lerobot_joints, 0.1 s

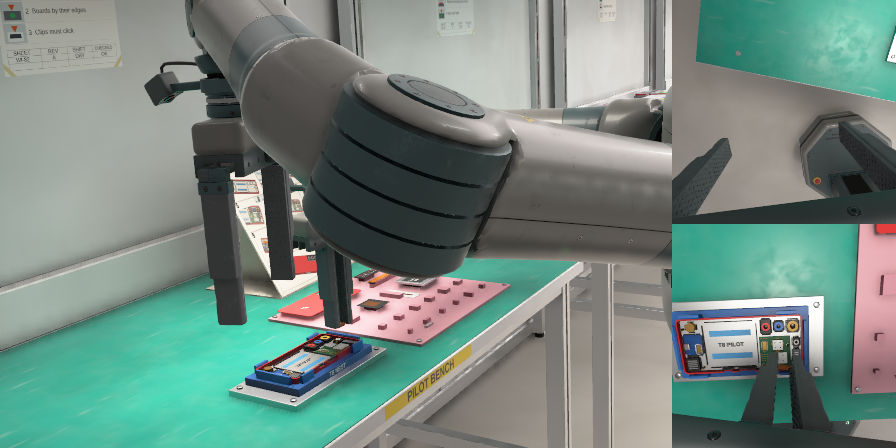R joints 89 30 -84 104 91 -96 105, 580 -107 67, -1 0 -100, -51 -86 0, 15. L joints 111 55 -84 108 -71 107 -123, 529 321 246, 0 0 -100, 0 -100 0, 128. Torso joints 587. Camera 233 1052 476, 27 -94 -22, -96 -27 -7
{"right_j1.pos": 89.2, "right_j2.pos": 29.7, "right_j3.pos": -84.1, "right_j4.pos": 104.5, "right_j5.pos": 91.0, "right_j6.pos": -95.5, "right_j7.pos": 105.4, "right_grip.pos": 11, "left_j1.pos": 110.7, "left_j2.pos": 54.7, "left_j3.pos": -84.3, "left_j4.pos": 108.2, "left_j5.pos": -71.0, "left_j6.pos": 107.4, "left_j7.pos": -122.9, "left_grip.pos": 100, "t1.pos": 587.4}

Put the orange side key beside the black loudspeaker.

{"right_j1.pos": 89.3, "right_j2.pos": 21.6, "right_j3.pos": -85.1, "right_j4.pos": 99.3, "right_j5.pos": 89.8, "right_j6.pos": -94.4, "right_j7.pos": 98.2, "right_grip.pos": 8, "left_j1.pos": 110.8, "left_j2.pos": 54.7, "left_j3.pos": -84.2, "left_j4.pos": 108.2, "left_j5.pos": -70.9, "left_j6.pos": 107.5, "left_j7.pos": -122.9, "left_grip.pos": 100, "t1.pos": 586.1}
